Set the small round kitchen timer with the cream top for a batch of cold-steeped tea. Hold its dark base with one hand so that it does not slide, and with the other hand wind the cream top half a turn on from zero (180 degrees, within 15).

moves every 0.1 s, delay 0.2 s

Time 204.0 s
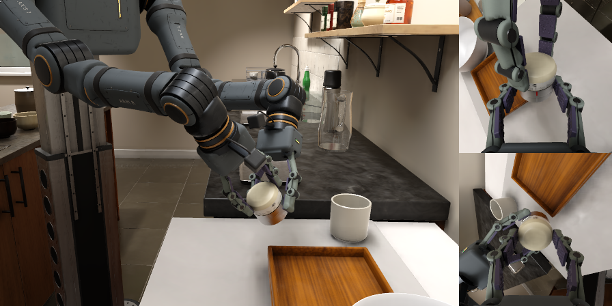C516 R514564409549579536427560467061e422510439 L520571414483579442421524556061e477527510

R499499502534555525500
R499499502535557526500
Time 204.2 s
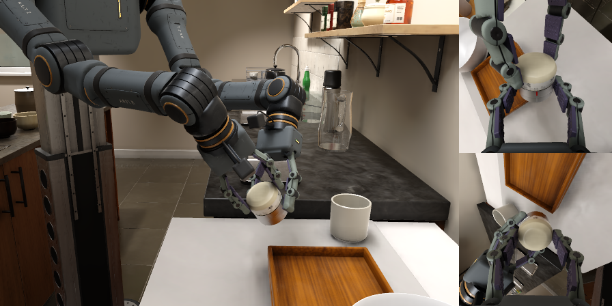C516 R514563408549579536417555493061e422511439 L520571414483579441421524556061e476527510

R499498502536558526500
R499498502536558526500
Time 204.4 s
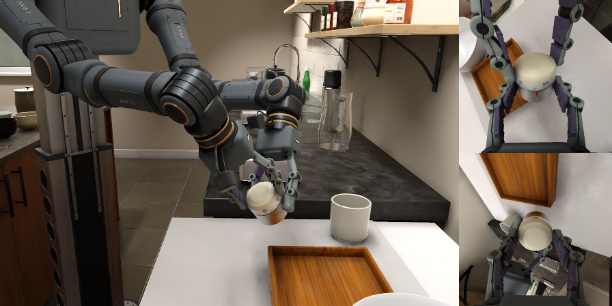C516 R514564409549579536413541528061e422510439 L520571414483579442421524556061e476527510

R499498502536558526500
R499499502536558526500
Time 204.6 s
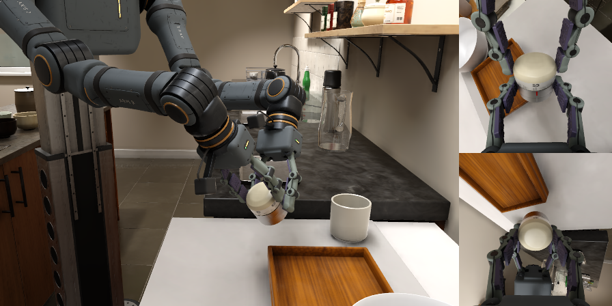C516 R514564409549579536424519561061e422510439 L520571414483579441421524556061e476527510

R499499501536558527500
R499499501536558527500
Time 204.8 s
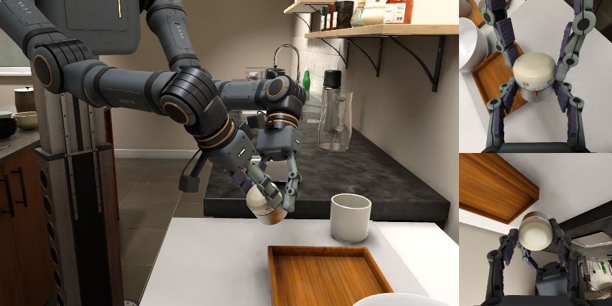C516 R514563409549579536447494585061e422510439 L520570414483579441421525556061e476527510

R499498501536558526500
R499498501534556525500
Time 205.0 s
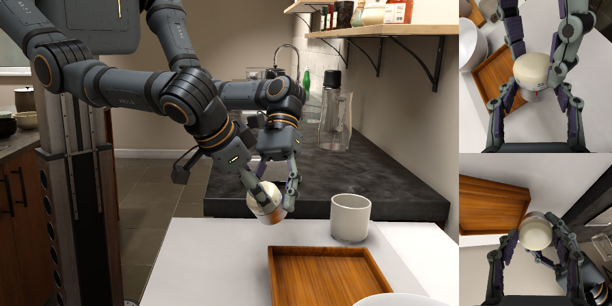C516 R514564409549579536479470593061e422510439 L520571414483579441421524556061e477527510

R499498502531551523500
R499499502526542519500
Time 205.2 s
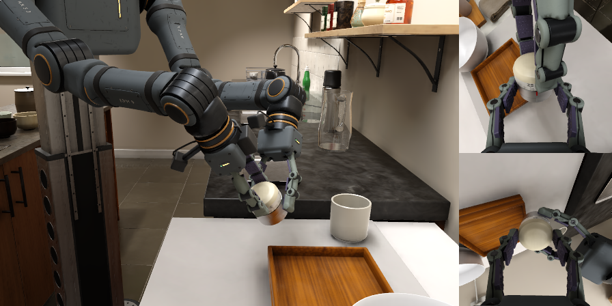C516 R514564409549579537515451586061e422510439 L520571414483579441421524556061e477527510

R499499502520532515500
R499499502512520509500
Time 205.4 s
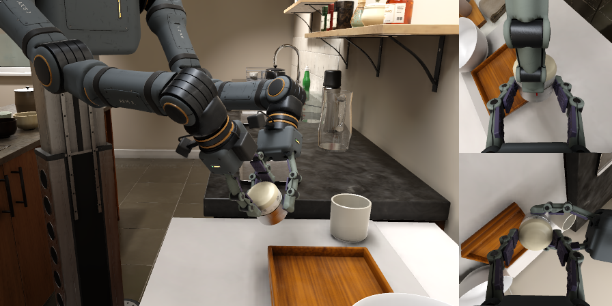C516 R514563408549579536546441566061e422510439 L520571414483579441421524556061e477527510

R499498501506510504517
hold
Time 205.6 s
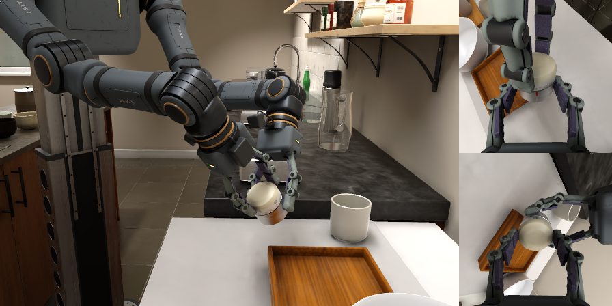C516 R514564409549579536564439546061e422510439 L520571414483579441421524556061e477527510

hold
hold
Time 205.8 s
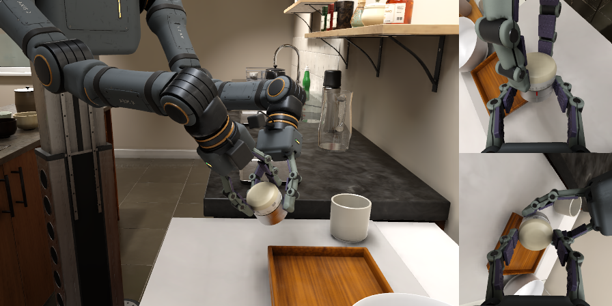C516 R514564409549579536570439538061e422510439 L520571414483579441421524556061e477527510

hold
hold
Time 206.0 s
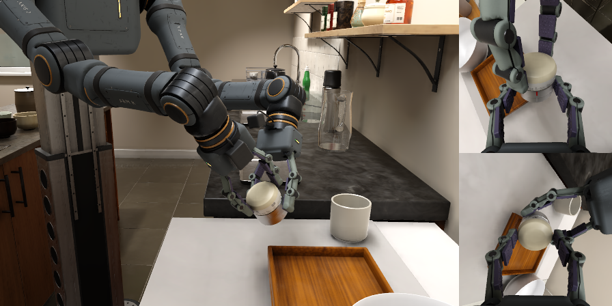C516 R514563409550579536570439537068e422510439 L520571414482579441421524556061e476527510

hold
hold
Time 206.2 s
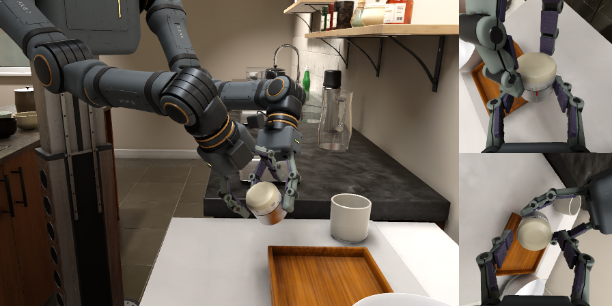C516 R514563409550579536570439537078e422510439 L520571414482579441421524556061e476527510

R492491498
R487482492
R480474482498502499500
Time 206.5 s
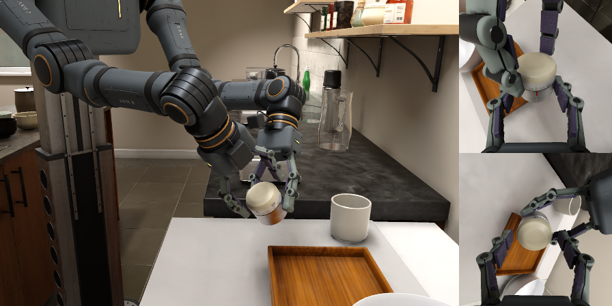C516 R514563409550579536570439537078e422510439 L520571414483579441421524556061e476527510

R476470472496503499500 L500497502
R474474461493505498500 L508495505496497500500
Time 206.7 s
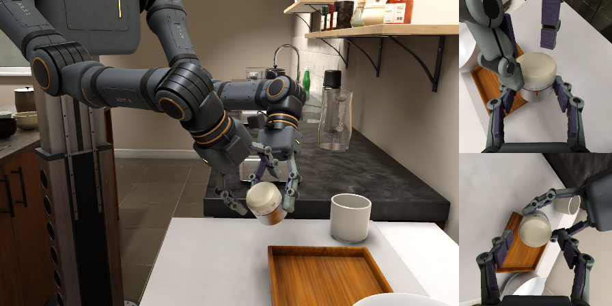C516 R512560407550579536570439537078e421512439 L520571414482579441421524556061e476527510

R476479455491506497528 L520491510491493500500
R480485457491507497500 L534487518484487501500
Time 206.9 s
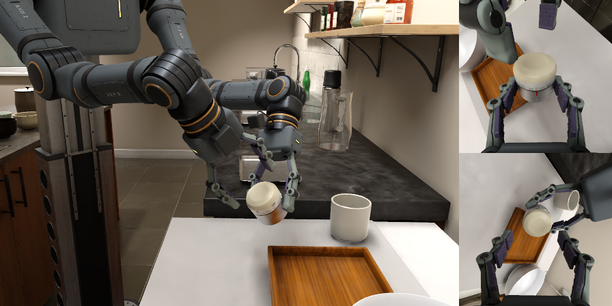C516 R509557404551579534570439537078e419514439 L520571414482579441421524556061e477527510

R484489465492506497500 L544483525479483501500
R490492479 L548480531476480500500
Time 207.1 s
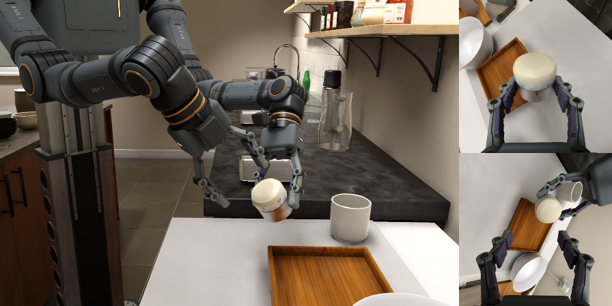C516 R504553394554580527571440538078e416515436 L524569416485576437419527551061e477528512

L548478535475478500500
R498497498 L545478538475477500500
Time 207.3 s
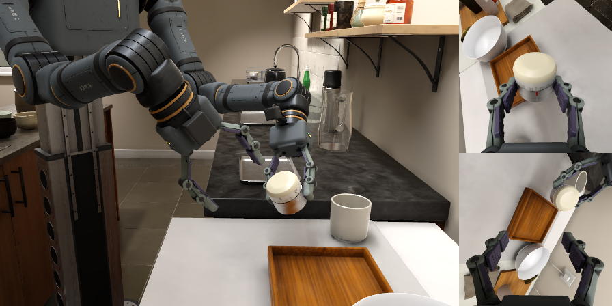C516 R502551388556580522571441538097e413515435 L531567419491568427414531540061e479530519

L543479540475477501500
L542481543476476501500
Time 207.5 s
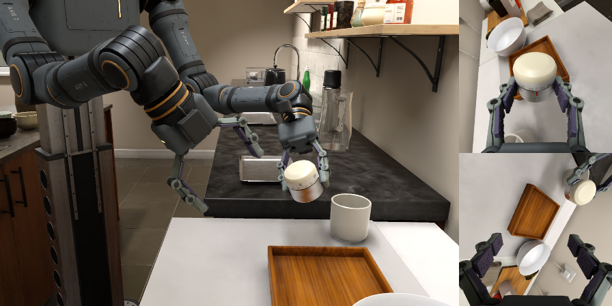C516 R501550387556580520571441538106e412516434 L539563425501557418410536524061e480533527

L542484546478475502500
L542489550480473502500
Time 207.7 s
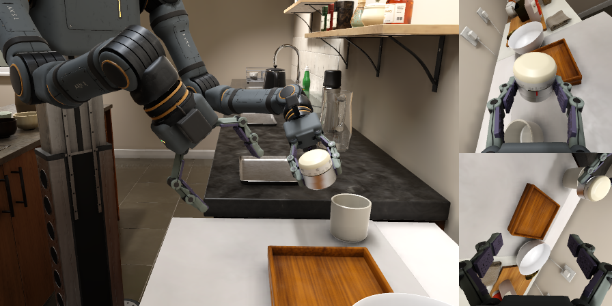C516 R501550387556580520571441538106e412515434 L547560431511545411407537507061e481534537

L542493553481472503500
L542499557483471503500
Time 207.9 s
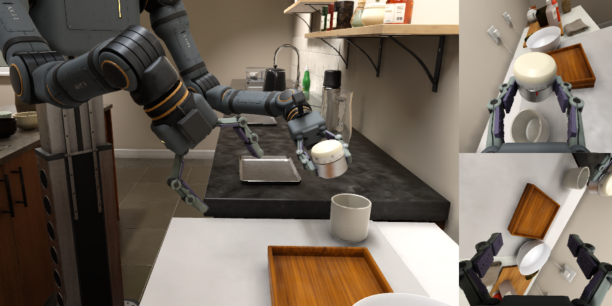C516 R501550387556580520571441538106e412515433 L554558439523534409407535490061e481535545

L543503559486471504500
L542508560489471504500
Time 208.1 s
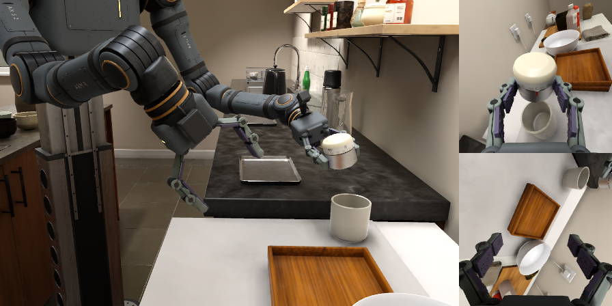C516 R501550387556580520571441538106e412515433 L561556447537525410409531472061e481535553

L540511561490471505500
L538515561492471505500
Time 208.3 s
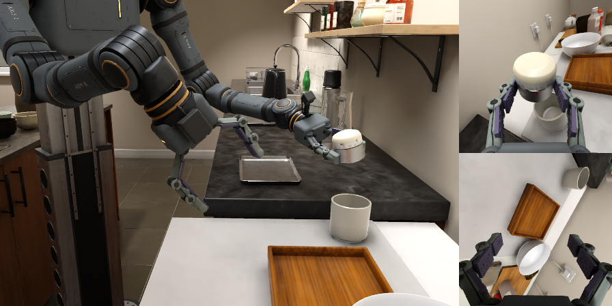C516 R501550387556580520571441538106e412515433 L566557455547520414413527459061e480534559

L536518563493471505500
L534520563495471506500
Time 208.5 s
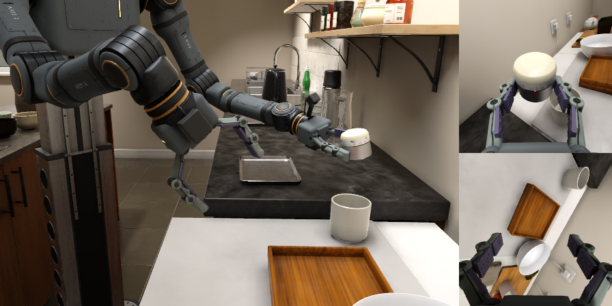C516 R501550387556580520571441538106e412515433 L575559467562517423422521441061e480533563

L532522564496472506500
L530524564497472507500
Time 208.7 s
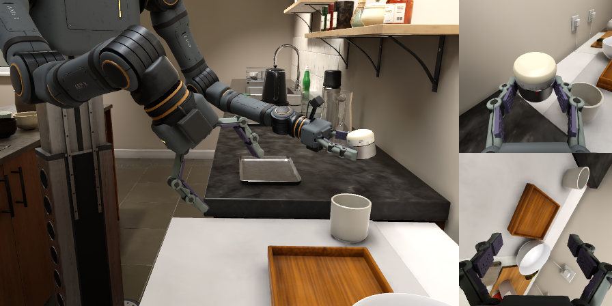C516 R501550387556580520571441538106e412515433 L581562477573516434432516429061e480532566

L528525564498472507500
L526526565498471508500
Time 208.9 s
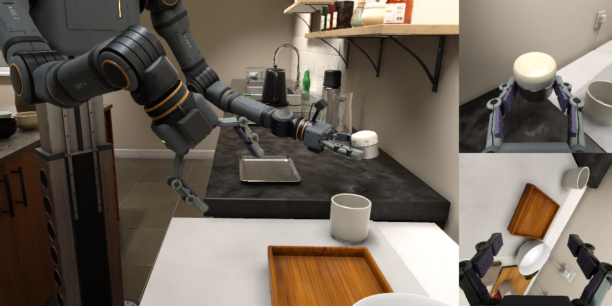C516 R501550387556580520571441538106e412515433 L586565484580517442440512421061e480532568

L524527564498471509500
L521527560497472510500
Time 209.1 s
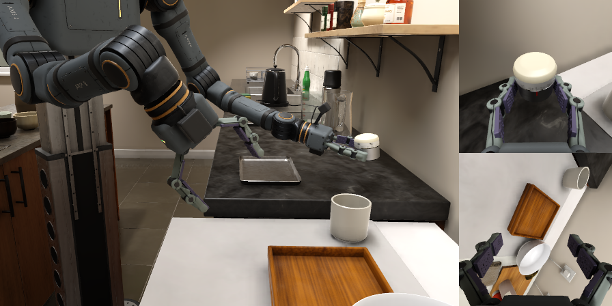C516 R501550387556580520571441538106e412515433 L592570497588521458456508411061e480531569

L518526554497475509500
L512527539498481507500
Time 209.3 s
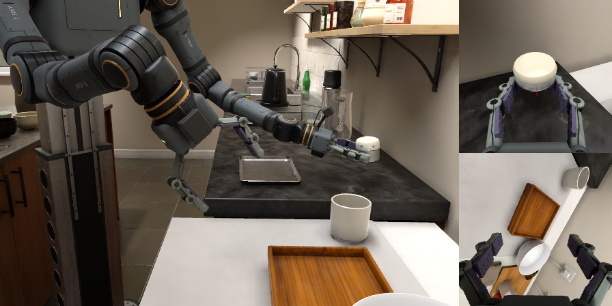C516 R501550387556580520571441538106e412515433 L596574508593525472470505405061e481531569

L506526525499487505500
L501523511
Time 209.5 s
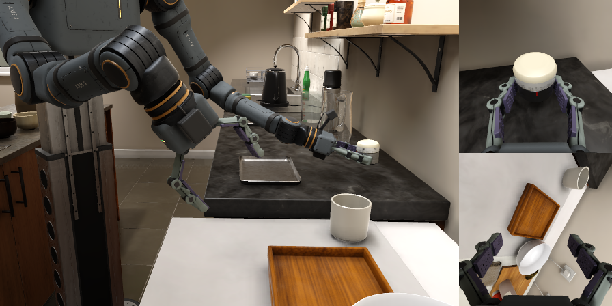C516 R501550387556580520571441538106e412515433 L600579517594530485484501401061e483530568

L499519504
L498514500
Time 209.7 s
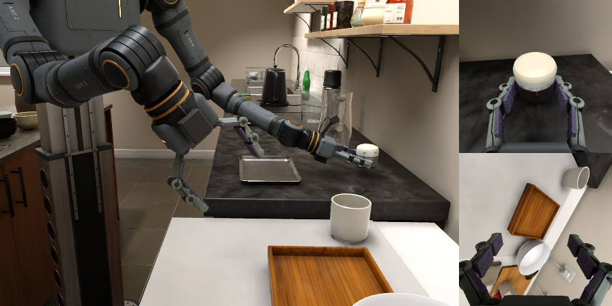C516 R501550387556580520571441538106e412515433 L601584521594532491491500400061e484531565

L498511500
L498507500
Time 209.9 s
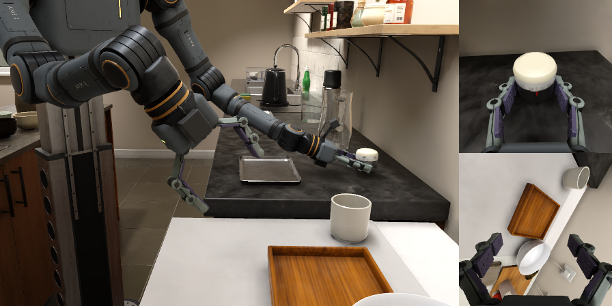C516 R501550387556580520571441538106e412515433 L601587521594533493492500400061e484531563

L498503500500500500531
hold
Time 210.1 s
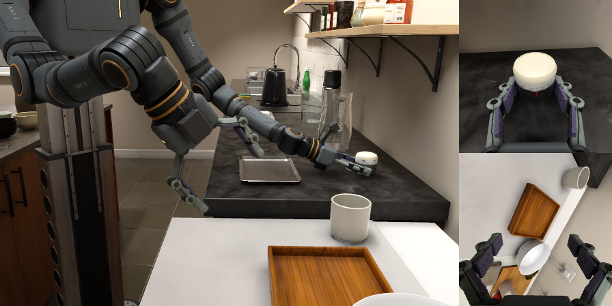C516 R501550387556580520571441538106e412515433 L601589521594533493492500400061e484532561

hold
hold
